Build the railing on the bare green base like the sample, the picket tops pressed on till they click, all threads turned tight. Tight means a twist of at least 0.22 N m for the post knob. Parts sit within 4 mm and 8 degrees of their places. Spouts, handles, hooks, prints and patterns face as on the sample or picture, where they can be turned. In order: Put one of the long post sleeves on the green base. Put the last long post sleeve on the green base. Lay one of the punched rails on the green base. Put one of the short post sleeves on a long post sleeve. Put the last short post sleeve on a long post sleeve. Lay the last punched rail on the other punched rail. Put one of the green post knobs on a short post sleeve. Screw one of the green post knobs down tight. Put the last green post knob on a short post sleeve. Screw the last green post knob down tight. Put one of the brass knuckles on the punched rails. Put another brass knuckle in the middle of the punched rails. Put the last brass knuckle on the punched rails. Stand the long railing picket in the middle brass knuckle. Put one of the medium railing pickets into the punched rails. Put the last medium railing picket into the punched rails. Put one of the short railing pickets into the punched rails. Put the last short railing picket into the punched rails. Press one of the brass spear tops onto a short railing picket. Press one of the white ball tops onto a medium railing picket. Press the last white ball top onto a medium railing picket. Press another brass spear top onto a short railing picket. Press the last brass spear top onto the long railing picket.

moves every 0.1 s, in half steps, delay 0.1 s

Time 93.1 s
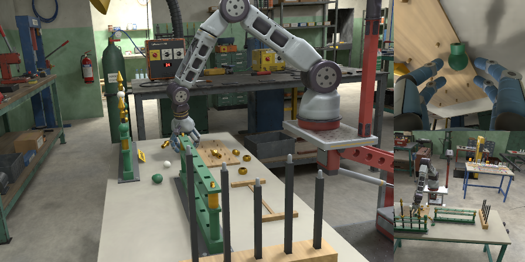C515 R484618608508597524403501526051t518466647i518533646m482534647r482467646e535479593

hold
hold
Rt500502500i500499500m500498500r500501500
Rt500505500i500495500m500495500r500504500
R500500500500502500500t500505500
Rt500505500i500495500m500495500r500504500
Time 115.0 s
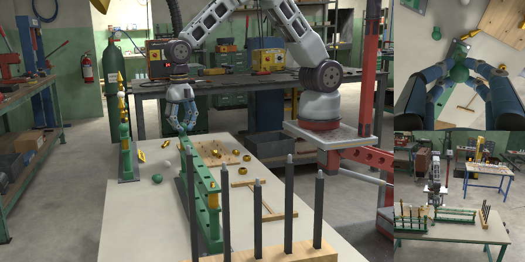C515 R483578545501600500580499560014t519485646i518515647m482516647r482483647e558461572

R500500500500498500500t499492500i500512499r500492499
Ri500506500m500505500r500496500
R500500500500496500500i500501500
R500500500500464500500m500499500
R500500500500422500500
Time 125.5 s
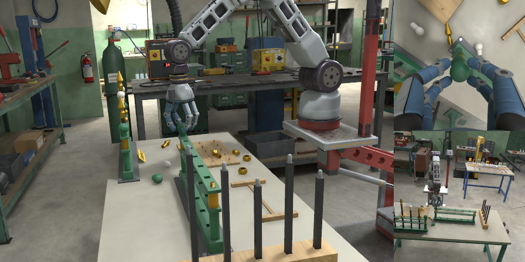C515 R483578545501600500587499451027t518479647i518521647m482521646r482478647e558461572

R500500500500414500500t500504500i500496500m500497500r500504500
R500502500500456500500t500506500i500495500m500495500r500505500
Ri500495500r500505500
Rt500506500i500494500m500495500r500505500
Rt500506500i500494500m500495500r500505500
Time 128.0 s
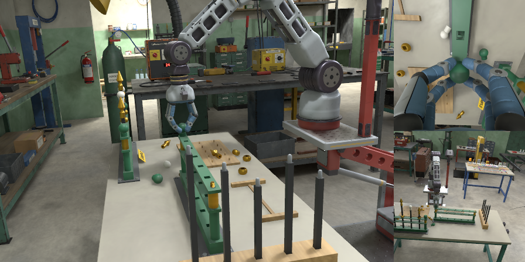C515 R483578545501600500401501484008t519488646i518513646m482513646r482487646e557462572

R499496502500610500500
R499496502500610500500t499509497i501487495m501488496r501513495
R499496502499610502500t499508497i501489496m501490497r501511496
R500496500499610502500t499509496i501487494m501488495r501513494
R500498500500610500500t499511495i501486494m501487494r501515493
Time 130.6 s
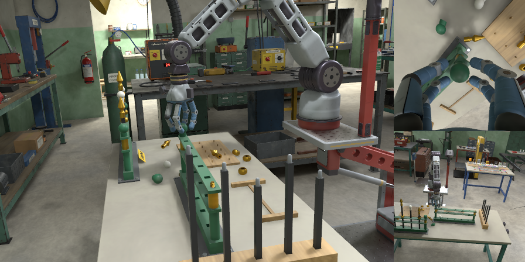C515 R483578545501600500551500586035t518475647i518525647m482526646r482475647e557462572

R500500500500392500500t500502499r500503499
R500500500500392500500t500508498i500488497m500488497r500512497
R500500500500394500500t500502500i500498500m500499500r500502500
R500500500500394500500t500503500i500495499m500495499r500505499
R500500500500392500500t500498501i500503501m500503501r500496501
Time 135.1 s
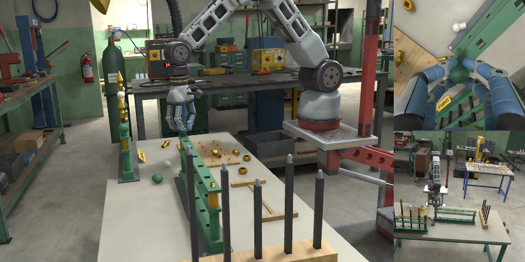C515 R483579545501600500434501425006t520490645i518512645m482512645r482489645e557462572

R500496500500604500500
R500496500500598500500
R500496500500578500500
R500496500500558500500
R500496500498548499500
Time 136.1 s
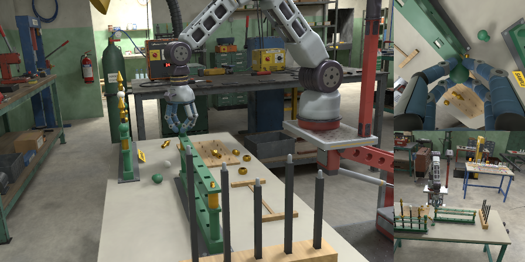C515 R483579545501600500412501547006t520490645i518512645m482512645r482488646e557462572

R500496500500548500500
R500496500500548500500
R500496500500546500500
R498496499500546500500
R498496499499548502500
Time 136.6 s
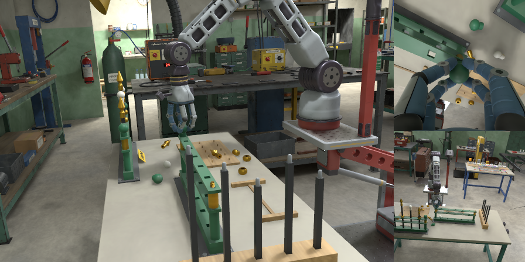C515 R483579545501600500441500581007t520490645i518513645m482512645r482488646e557462572

R500496500499548502500t498514493i500479490m500477489r500524488
R498496499500548500500t499516492i500476488m500474487r500527486
R498496499500548500500t499518490i500473485m500471484r500529483
R498496499500548500500i500472485
R498496499499548502500t498519490r500530483
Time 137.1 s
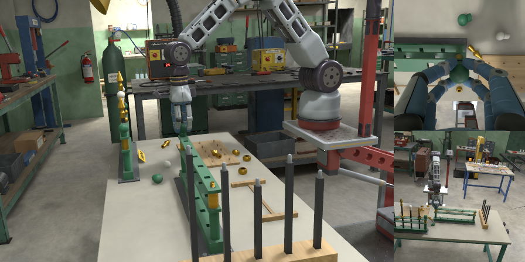C515 R483579545501600500482500598006t520490645i518512645m482512646r482489646e557462572

R498494499499548502500
R498494499500548500500
R497494501500548500500
R497494501500546500500
R497494501499534502500
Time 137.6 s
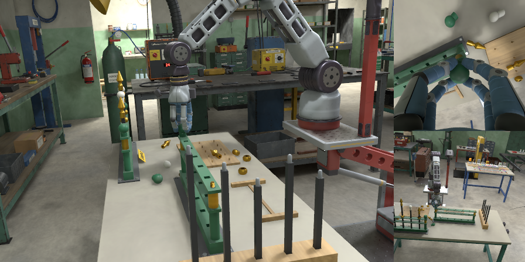C515 R483579545501600500525499597005t520490645i518512645m482512645r482489645e557462572

R500500500500494500500
hold
hold
hold
hold
Rt499518491
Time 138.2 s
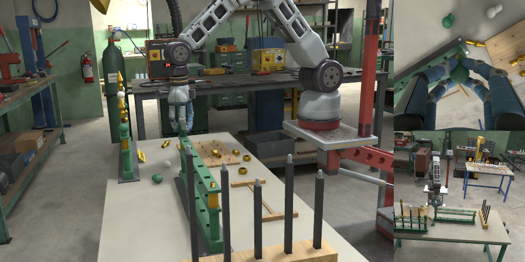C515 R483579545502600500531499595005t520491645i518512645m482511645r482489645e557462572

Rt499511494i500480490m500479489r500521489
Rt499497500i500497498m500498498r500502498
Rt499485502i500511501m500512501r500487501
Rt499483502i500514502m500515501r500485501
Rt498483502i500515502m500516501r500484501
Rt499493501i500509501m500509501r500491501
Rt499499500i500502500m500503500r500497500
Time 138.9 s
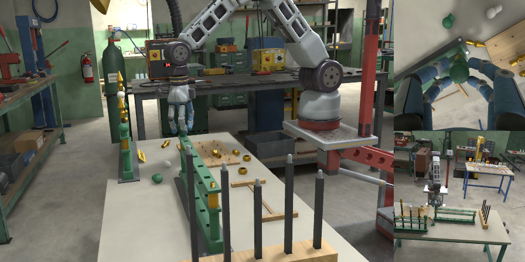C515 R483579545501600500531499595034t519474647i518524647m482524646r482476646e557462572

R502498501t500502500m500499500r500501500
R502482501
R500464500
R500454500
R500456500
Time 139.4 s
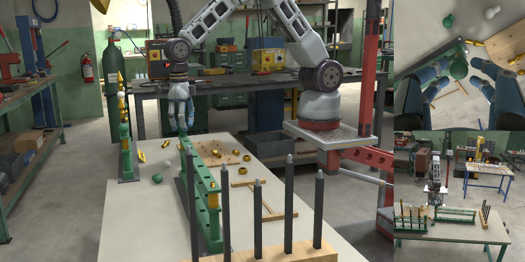C515 R483575545501600500530499595037t519473647i518527647m482526647r482473647e559461572

R500472500
hold
hold
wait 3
R499500502
R499500504 B500501500
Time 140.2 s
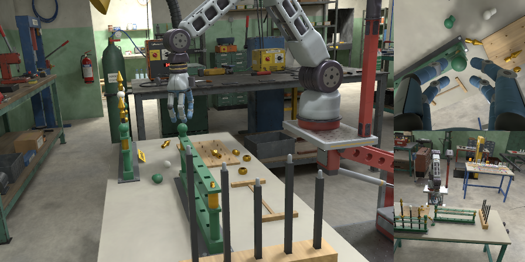C515 R483569545501600500530499595037t519474647i518527647m482526647r482474647e561459573

R499500504 B500503500
R500500506 B500504500
R499500508 B500504500
R498500510 B500504500
R498500510 B500505500
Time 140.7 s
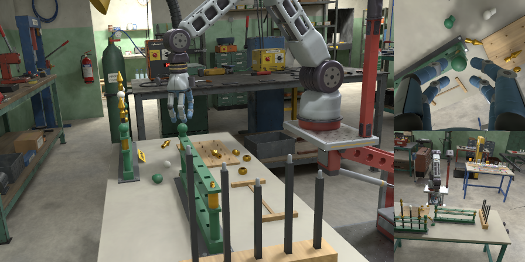C515 R483569545501600500530499595037t519474647i518527647m482526647r482474647e561459573

R498500510 B500506500
R497500512 B500507500
R497500514 B500507500
R496500516 B500508500
R497500518 B500509500
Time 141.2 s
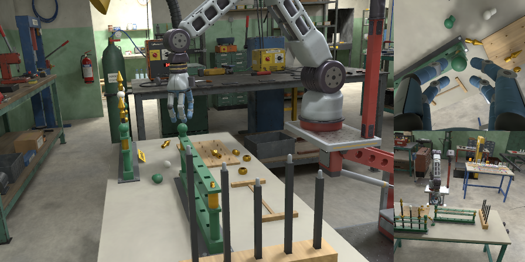C515 R483569545502600500530499595037t519474647i518527647m482526647r482474647e562458571

R497500518 B500509500
R496500520 B500510500
R496500522 B500511500
R496500522 B500512500
R495500524 B500512500
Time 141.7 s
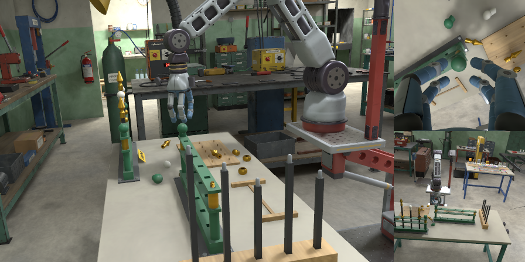C515 R483569545502600500530499595037t519474647i518527647m482526647r482474647e562458568

R495500524 B500512500
R495500524 B500513501
R494500526 B500513501
R493500527 B500514500
R494500530 B500514499
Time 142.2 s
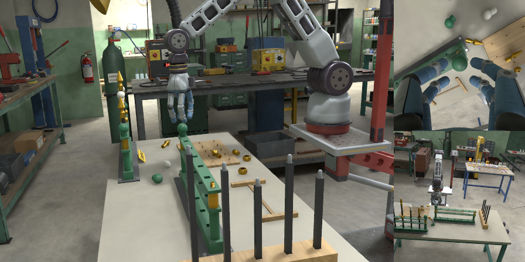C515 R483569544502600500530499595037t519474647i518527647m482526647r482474647e563458564

R495500528 B500515500
R494498530 B500515500
R493500529 B500516500
R494500532 B500516500
R494500530 B500516500
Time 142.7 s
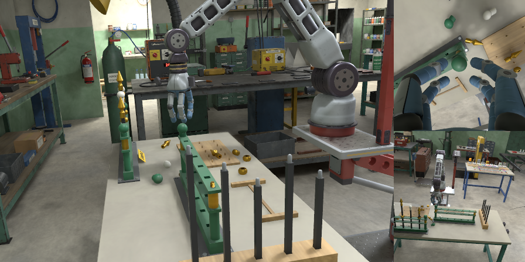C515 R483569545502600500530500595037t519474647i518527647m482526647r482474647e564458559

R494500532 B500517500
R493500534 B500517500
R494500532 B500517501
R493500534 B500517501
R493500534 B500517500
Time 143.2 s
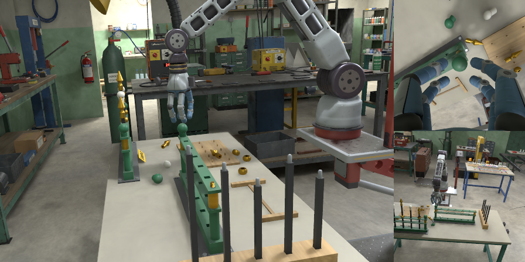C515 R483569545502600500530500595037t519474647i518527647m482526647r482474647e565458554

R493500534 B500518500
R493500534 B500518500
R491500533 B500518500
R492500536 B500517500
R493500534 B500517500
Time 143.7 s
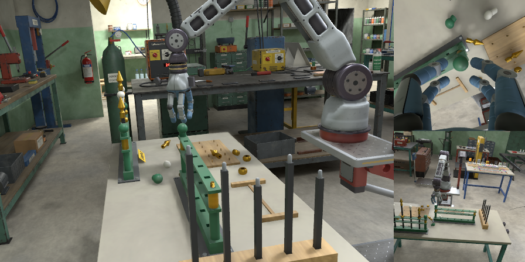C515 R483569544501600500530500595037t519474647i518527647m482526647r482474647e566459549

R493500534 B500518500
R493500534 B501518500
R494500532 B501517500
R493500534 B499517500
R493498534 B499517500
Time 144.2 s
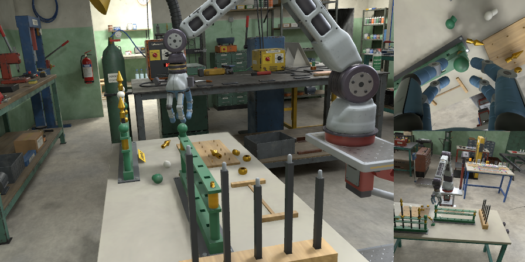C515 R483569544502600500530500595037t519474647i518526647m482526647r482474647e566459543

R494500532 B501517500
R494502532 B501516500
R494500532 B500516500
R494500532 B500516500
R493500529 B500516500
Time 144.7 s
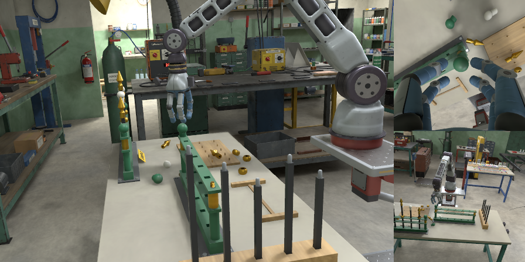C515 R483569544502600500530500595037t519474647i518527647m482526647r482474647e566460538

R494500530 B500515500
R494500530 B500515500
R493500527 B500514500
R494500526 B500514501
R496500526 B500513500
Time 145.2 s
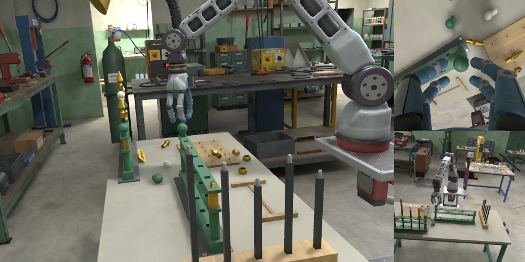C515 R483569544502600500530500595037t519474647i518527647m482526647r482474647e567462534

R495500524 B500513500
R495500524 B500513500
R496500522 B500512500
R496500522 B500511500
R496500522 B500510500
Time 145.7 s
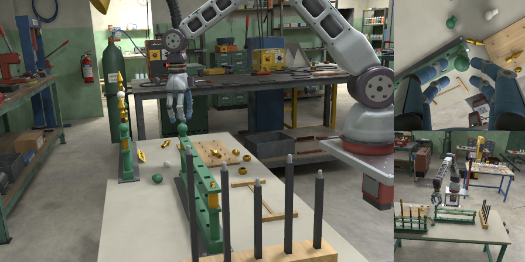C515 R483569544502600500530500595037t519474647i518526647m482526647r482474647e567463530

R497500518 B500510500
R495500517 B500509500
R495500517502500501500 B500509500
R496500516 B500508500
R497500512 B500507500
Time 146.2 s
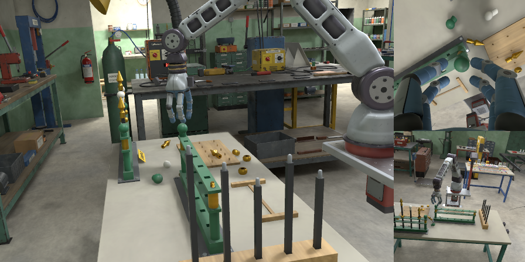C515 R483569544501600500530499595037t519474647i518527647m482526647r482474647e567464527

R497500512 B500506500
R497500512 B500506500
R498500510 B500506500
R499500508 B500505500
R499500508 B500503500
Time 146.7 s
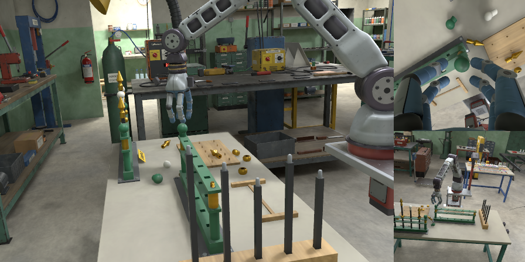C515 R483569544501600500530499595037t519474647i518527647m482526647r482474647e567465525

R500500506 B500502500
R500500504 B500502500
R499500502
hold
hold
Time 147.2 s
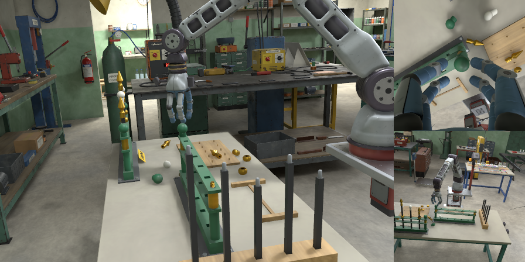C515 R483569544501600500530499595037t519474647i518526647m482526647r482474647e567465524

hold
R478500500498504499500t500499500i500501500m500501500r500499500
R453502498496512499500t500496500i500503500m500504500r500496500
R426512496493526495500
R413526495490538492500i500503500
R427564499487548488500m500501500r500499500
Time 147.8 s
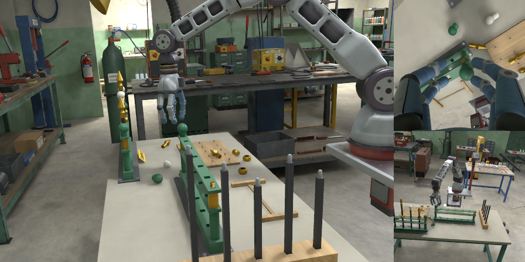C515 R474570543503600497539501592042t519471647i518529647m482529647r482471647e560472525

R452594500487556488500
R468612500488558487500
R474614500489554485500
R480608501490542487500
R482598501493530491500
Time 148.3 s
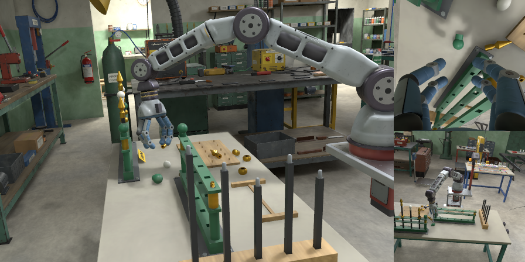C515 R461594543511598483578502562044t519470647i518530647m482530647r482470647e541500531

R489574500498516495500
R497552501
R500524500
hold
R500500500
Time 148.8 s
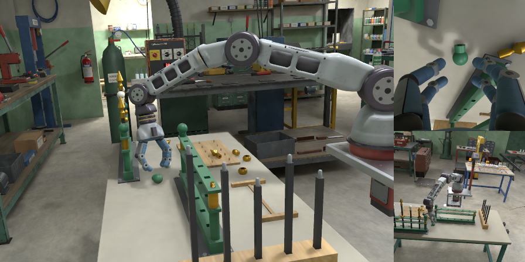C515 R459612543513597479586499550044t519470647i518530647m482530647r482470647e536514534

hold
R502502501
R502514501
R504530501
R504538501500498500500
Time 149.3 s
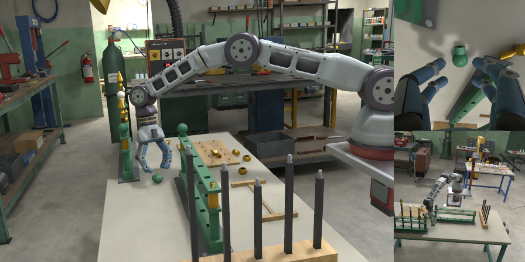C515 R460614543513597479586499550044t519470647i518530647m482530647r482470647e536514534

R504538501
R502534501
R500530500
R498516499
R500504500
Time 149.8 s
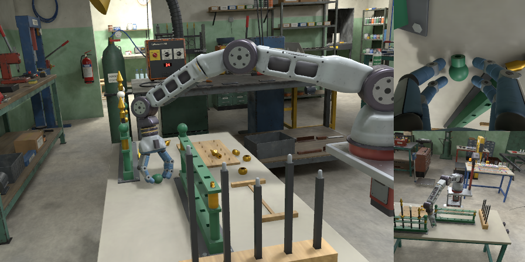C515 R460623543513597479586499551044t519470647i518530647m482530647r482470647e535519534

hold
Rt500504500i500496500m500496500r500504500
Rt500506500i500495500m500495500r500505500
Ri500495500m500495500r500505500
Rt500506500i500495500m500495500r500505500
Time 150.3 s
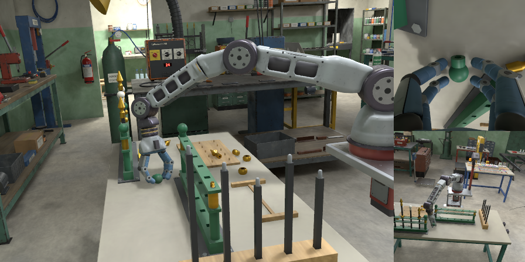C515 R460623543513597479586499551036t519474647i518527647m482527647r482473647e535520534

Rt500506500i500495500m500495500r500505500
Rt500506500i500495500m500495500r500505500
Rt500506500i500495500m500495500r500505500
Rt500506500i500495500m500495500r500505500
Rt500506500i500495500m500495500r500505500
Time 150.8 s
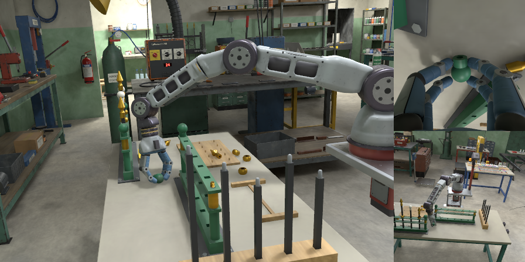C515 R460623543513597479586499551021t519483647i518520647m482520647r482480647e535520534

Rt500500499i500499500m500495500r500505500
Rt500500499m500495500r500505500
Rm500500499r500505500
Rt500502499i500497499m500498499r500501499
Rt500510497i500485495m500486495r500512495
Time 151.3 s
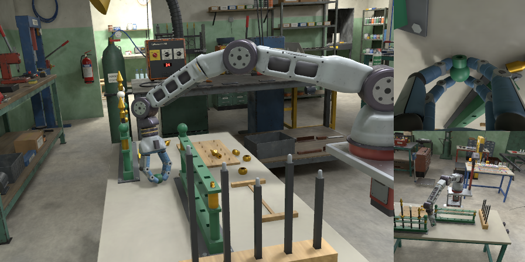C515 R460623543513597479586499551021t519483647i518520647m482516647r482486647e535520534

Rt500518492i500474488m500474488r500523488
Rt500523489i500467483m500468483r500530484
Rt499521490i500471485m500479489r500520489
Rt499517493i500476489m500489495r500510496
hold
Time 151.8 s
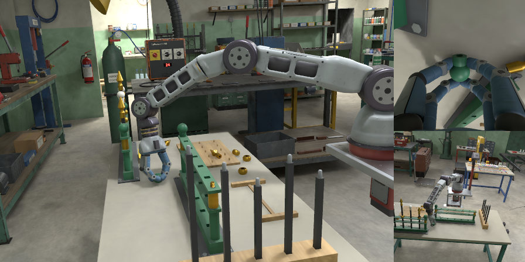C515 R460623543513597479586499551016t519485646i518517646m482507644r482494643e535520534

hold
R500474500
R501444496502498501500
R509414478510482502500t499518492i500474488m500487494r500512495
R518398455520464499500t499520490i500471485m500484492r500514493
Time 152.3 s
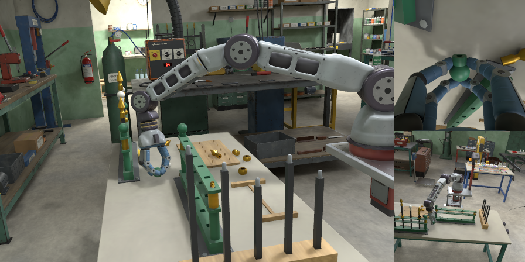C515 R461616543513597481585499553016t520485646i518517646m482508644r482493644e536515534

R522392440529450497500t499522488i500468483m500482490r500517491
R523400436535442494500t499523488i500467482m500480489r500518490
R525410437538440491500
R524418441540438490500i500468483
R522428444540438490500
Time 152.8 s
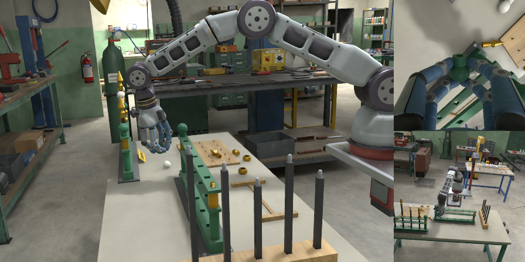C515 R466589528518597517550476583016t520486646i518517646m482507644r482494643e543493515

R522434444541440489500
R522440444540442486500m501481490r501517491
R522448444541442484500
R524454445543442483500
R526462441544444481500i501467482m501481490r501517491
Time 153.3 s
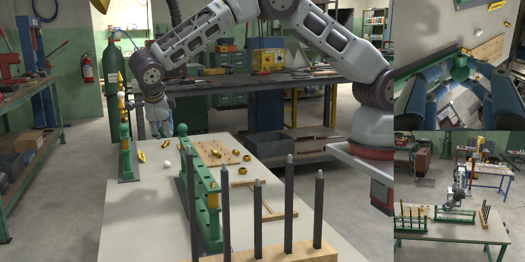C515 R472572515507580559496441581016t520486646i518517646m482507644r482494643e552481495

R526468441542446480500
R528474442543446478500
R528478442545446479500t498522488i501467482m501482491r501516492
R528484442545448479500
R529490443546450477500
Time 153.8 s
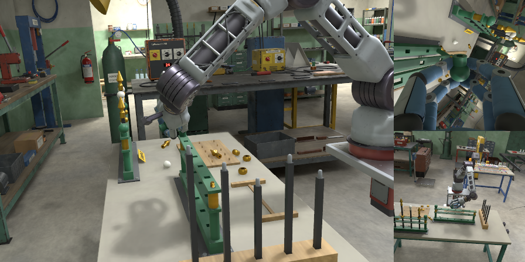C515 R478564499481551584450421537016t519485646i518517646m482507644r482494643e561476478

R530494441546450477500
R528500440546448477500
R530502441548450478500
R532504442547450480500
R531506439547450480500i501467482m501482491r501516493
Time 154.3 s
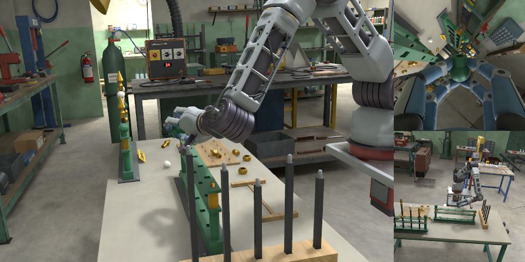C515 R485562483448521583431432474016t519485646i518517646m482507644r482494643e568475466

R532504437547450480500t499523488i501467482m501482491r501515493
R533506434546448482500i501467481m501482491r501515492
R537508429545446484500i501467481m501482490r501515492
R539512423546446486500i501467481m501482491r501515492
R543514414544446487500i501467482m501482491r501515493
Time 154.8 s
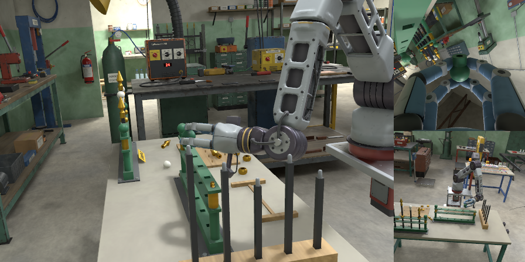C515 R493564464415503553449467420015t519485646i518517646m482507644r482494644e576475457

R544516408540446490500i501467482m501482491r501515493
R544518406535450494500i501467481m501482491r501515493
R541524413526458495500i501467481m501482491r501515492
R526530439514474497500i501467481m501482491r501515492
R511536472507488499500i501467481m502482491r502515493
